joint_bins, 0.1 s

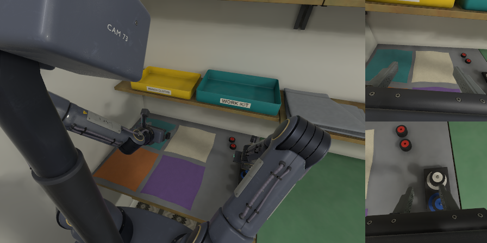R joints 11 36 -1 109 -112 9 92, 558 -279 88, 57 0 -82, 0 -100 0, 49. L joints -35 10 -4 138 -126 41 130, 452 104 283, 90 -6 -44, -7 -100 0, 110. Torso joints 468. Base. Camera -117 -180 819, 74 24 -62, 32 -95 1

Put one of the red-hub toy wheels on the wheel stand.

115 136 119 119 150 127 114 114 128 128 128 128 128 128 128 255 128 128 128 128
